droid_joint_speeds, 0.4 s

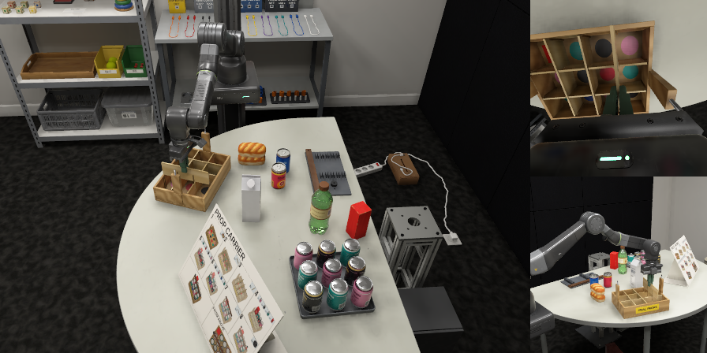R joints 13 70 38 0 73 -79, 742 -230 134, 0 0 -100, 91 -42 0, 3. Torso joints 478. Base. Camera 2029 -117 1184, -75 11 -65, 13 99 2

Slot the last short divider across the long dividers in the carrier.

[0.00, 0.02, 0.00, 0.00, -0.02, 0.00, 1.00, 0.000, 0.000, 0.000, 0.000]
